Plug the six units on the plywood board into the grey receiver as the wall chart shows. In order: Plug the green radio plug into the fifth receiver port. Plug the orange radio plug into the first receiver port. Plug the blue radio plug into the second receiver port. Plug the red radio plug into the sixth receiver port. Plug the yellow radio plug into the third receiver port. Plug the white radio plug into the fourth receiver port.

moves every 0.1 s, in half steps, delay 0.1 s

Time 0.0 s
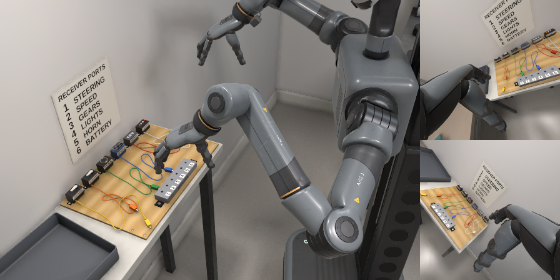C538 R501650532499600500401499514096t517487622i529606624m506607625r482607621e548631611 L478673447500600499599500485096t517513622i529394623m506393625r482393621e557678395

hold
B500500504
B499500515
B497500530
L502500496 B495500546
R502498494 B494500557
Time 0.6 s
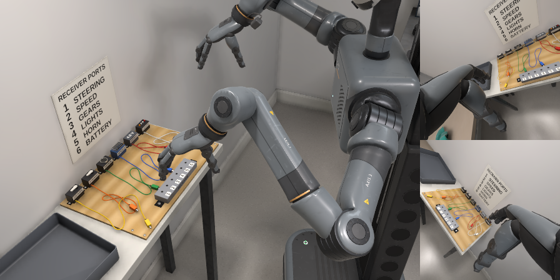C538 R501650523499600499400499506096t517487622i529606624m506607625r482607621e542631605 L484673436500600499600499493096t517513622i529394623m506393625r482393621e567678391

R502498494 L504498494 B494500566
B494500571
L500500500 B493499573
B493499572
B493500569
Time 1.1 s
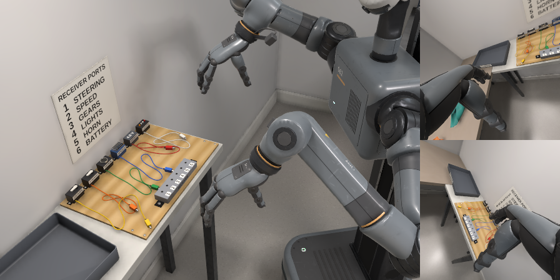C538 R505650492500600500402499480096t517487622i529606624m506607625r482607621e523631582 L512673404501600499598500519096t517513622i529394623m506393625r482393621e604679382

B494500562
B495500553
L498500504 B496500541
B497500526
B499500511
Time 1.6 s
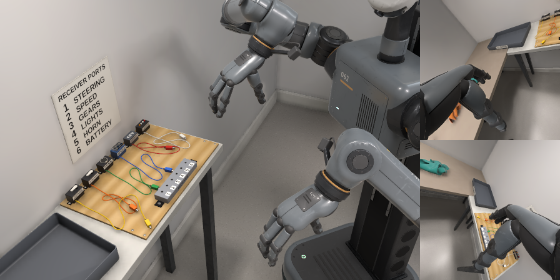C538 R513650471499600500407499463096t517487622i529606624m506607625r482607621e514631563 L536673387500600500593500537096t517513622i529394623m506393625r482393621e630679382

R498500506 L496498504
hold
hold
hold
hold
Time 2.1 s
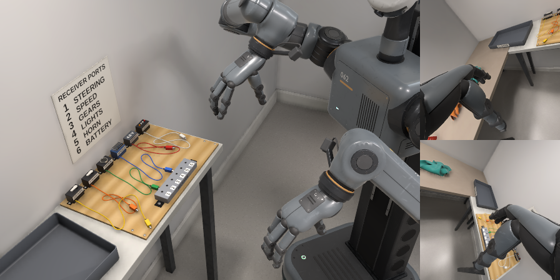C538 R513650472500600499407499462096t517487622i529606624m506607625r482607621e514631564 L535673387501600499593500537096t517513622i529394623m506393625r482393621e629678382

hold
R500500500 L500500500
hold
hold
hold
Rm500487500r500495501
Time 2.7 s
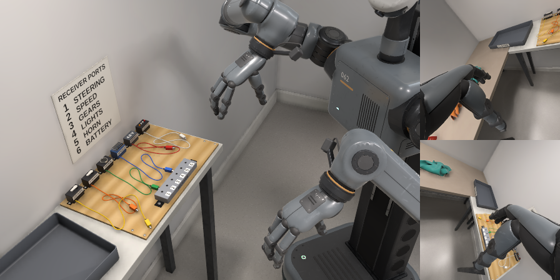C538 R513650472500600499407499462096t517487622i529606624m506607625r482607621e514631564 L535673387501600500593500537096t517513622i529394623m506393625r482393621e629678382

Rm500461491r502473499
Ri500499500m500443469r505441478
Rm500452455r504440453
Rm500475460r502463448
Rm500493478
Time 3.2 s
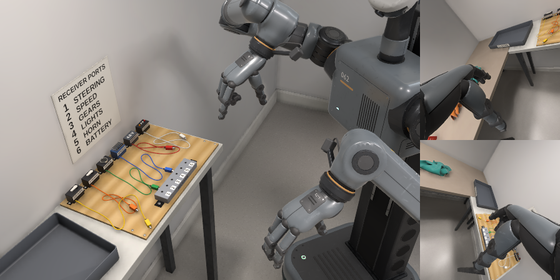C538 R513650472500600499407499462071t517487622i529605624m506545583r487541581e514631564 L536673387501600500593500537096t517513622i529394623m506393625r482393621e629678382

Rr500499489
Rm500499498r500500496
hold
R502502500500500498500m500500499
R508504500498498494500
R514508499497498490500
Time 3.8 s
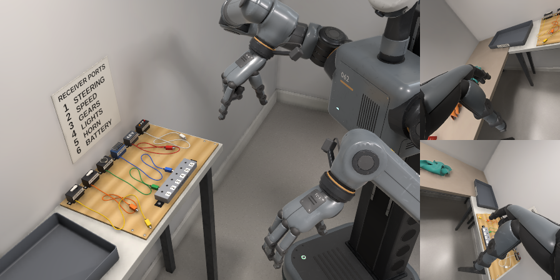C538 R514650472502600499408501462071t517487622i529605624m506544575r487540567e514631564 L536673387501600500593500537096t517513622i529394623m506393625r482393621e629678382

R518510497495498486500e500506508
R526514498493498480500e499508512
R532514498492496473500e499512514
R538514498490496469500e499514516
R544512499488498465500e499518516
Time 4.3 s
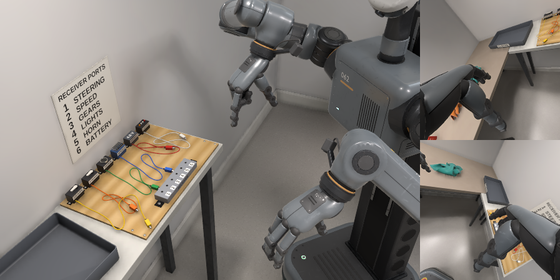C538 R522654471522597492411517459071t517487622i529605624m506544575r487540567e513634567 L536673387501600500593500537096t517513622i529394623m506393625r482393621e629678382

R550508497487498459500e499520516
R556502497487500453500e499522520
R560494500485502447500e501522520
R560486500484504441500e501530524
R558474502484506437500e502530526
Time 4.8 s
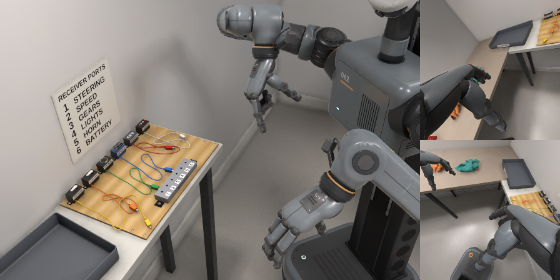C538 R539652469562576479426549455071t517487622i529605624m506544575r487540567e513640572 L536673387501600500593500537096t517513622i529394623m506393625r482393621e629678382

R556460501486508433500e502530528
R548448503486512427500e506526528
R536436502487516421500e508530535
R520424503489518415500e508534531
R502416504491520411500e510534533
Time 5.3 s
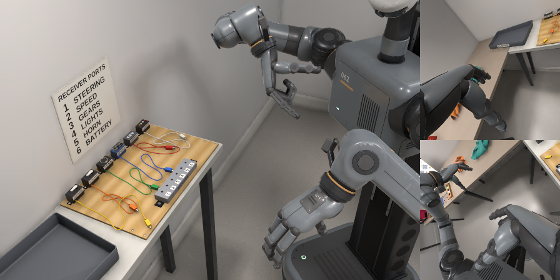C538 R551635469592515463467582453071t517487622i529605624m506544575r487540567e515648580 L536673387501600500593500537096t517513622i529394623m506393625r482393621e629678382

R480412505494522407500e514530535
R456412503498524404500e516526537
R432418504502526402500e516526537
R407430506504526398500e518530535
R383446509507526394500e522526537
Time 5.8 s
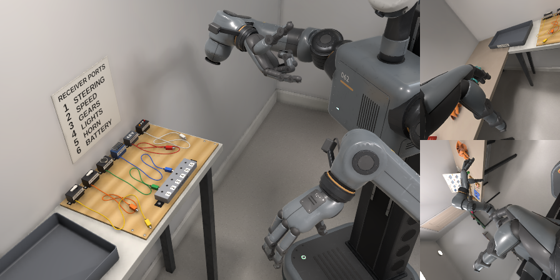C538 R536610470559442444534581452071t517487622i529605624m506544575r487540567e519655589 L536673387501600500593500537096t517513622i529394623m506393625r482393621e629678382

R367468510509526392500e522524535
R357488511511526392500e522518533
R355506511513524391500e522512531
R365518508515522393500e517508523
R386524501519520395500e513504517
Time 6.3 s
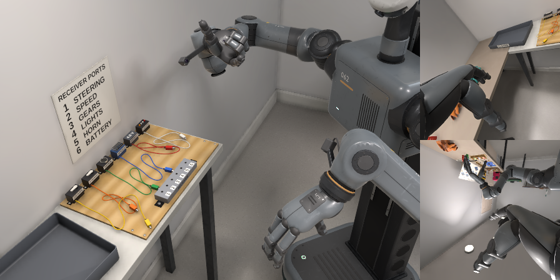C538 R496607473473432432579525444071t517487622i529605624m506544575r487540567e525658598 L535673387501600500593500537096t517513622i529394623m506393625r482393621e629679382

R412528493522518397500e509490513
R441538486526514401500e505484508
R467554484530512406500e504488506
R481574489534510408500e502492504
R490594497537510412500e504494502
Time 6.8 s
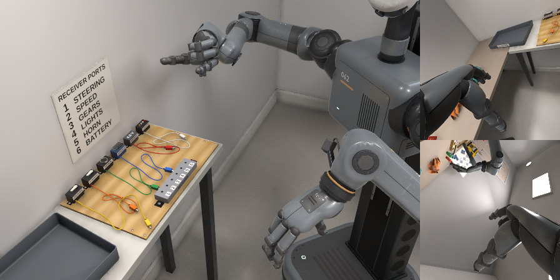C538 R479622470429499430567469433071t517487622i529605624m506544575r487540567e527655600 L536673387501600500593500537096t517513622i529394623m506393625r482393621e630678382

R489608509539512416500e502500504
R489614521539516420500e502502504
R496616532539516426500e500506502
R504612538538516430500e500506502
R515604543538514434500e500506500
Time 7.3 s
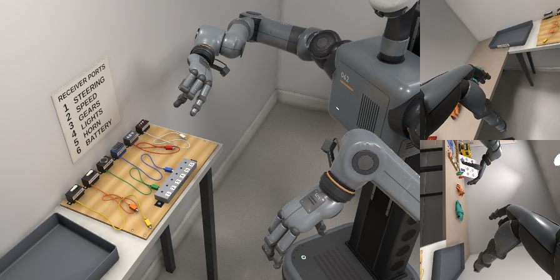C538 R478656477448570451528460413071t517487622i529605624m506544575r487540567e527656600 L535673387501600500593500537096t517513622i529394623m506393625r482393621e629678382

R525592546538514438500e500504500
R531582546538512444500e498508498
R537570546535510450500e498510498
R539556545531508454500e500508500
R539544543529506458500e500504500
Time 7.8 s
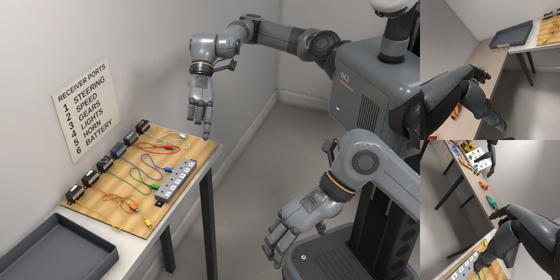C538 R488678490489598483502483402071t517487622i529605624m506544575r487540567e528658601 L535673387501600500593500537096t517513622i529394623m506393625r482393621e629679382

R538536540528506464500e498502498
R536530536526504470500e498504498
R530522532522502473500e498506498
R526516528517502477500e500506500
R523512523515502483500e500504500
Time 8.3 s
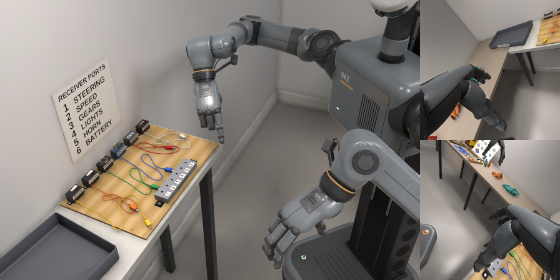C538 R498686501517598504496505400071t517487622i529605624m506544575r487540567e528659601 L535673387501600500593500537096t517513622i529394623m506393625r482393621e629678382

R517508517511500489500e500502500
R511504511506500492500e500502500
R506502506504500494500
hold
hold
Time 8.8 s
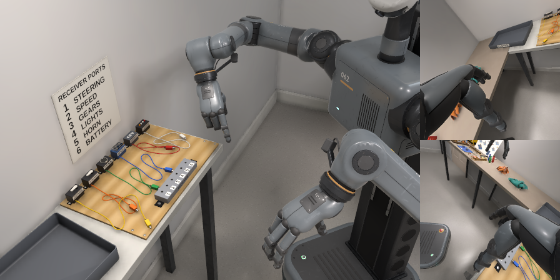C538 R501687504524597510496511401071t517487622i529605624m506544575r487540567e528660601 L535673387501600500593500537096t517513622i529394623m506393625r482393621e629678382

R484504495500508500500t500501500i500497501 L488500493500506506500
R467510490500514500500t500506502i499488502 L475502488499514514500
R451518485500520500500t500512502i499484499 L458508493497520520500
R439522480500526498500t500514501i499486497 L446512505497524524500
R425528477500528498500t500510500i499489491 L435514518496526526500
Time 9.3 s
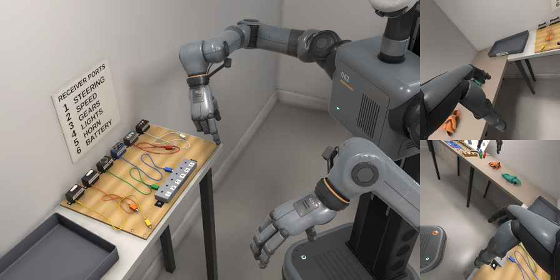C538 R491691500526596506482511402052t517498624i527589623m506544575r487540567e525662597 L527674386487599499596513523096t517513622i529394623m506393625r482393621e628683383

R417534477500528500500t500508495i499489486 L428514526496526526500
R413536475500526500500t500510488i499489488 L426514531498526528500
R413536475500526500500t500512485i499490493 L426516533498526528500
R415538475498528500500t500510488i499490498 L428518536496526528500
R415542475498528500500t500510493i499489499 L430516538496526528500
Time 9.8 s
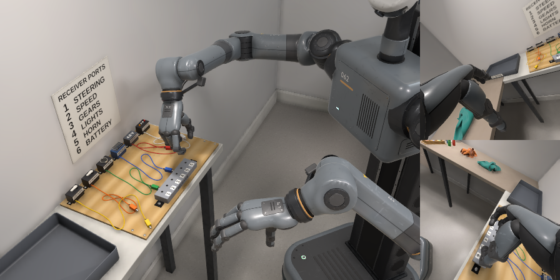C538 R468700494529596499458512410027t517514610i526572610m506544575r487540567e519668586 L506678395463593503593537499096t517513622i529394623m506393625r482393621e621692387

R417546475500528502500t500510498i499489500 L429516540498528526500
R419550475500528502500t500511499i500495499e483512451 L429518540498528526500
R423554477500528500500t500509500i500496500e485508451 L429518540496526528500
R431558480500528500500t500507500e489516451 L431518540496526528500
R449556487500528500500t500498500 L433518542498526526500
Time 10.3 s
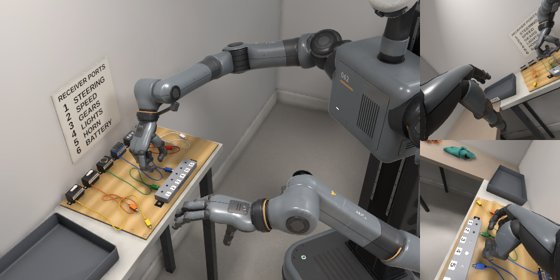C538 R447715487530595492437513424008t517528608i525562609m506544575r487540567e514672571 L486683406443581512578558475096t517513622i529394623m506393625r482393621e610698393

R466550492500526502500t500497499i500496498m500500498r500500499 L433520542498526526500
R482536497500520502500t500500499i500499500m500499500r500500501 L433518544498526528500
R494520500498514500500t500503500r500500501 L435520544496528528500
R500510500500508500500t500504500i500502501m500500501r500500501 L437524542496528526500
R500506500500504502500t500499500i500501500 L439524540496526526500
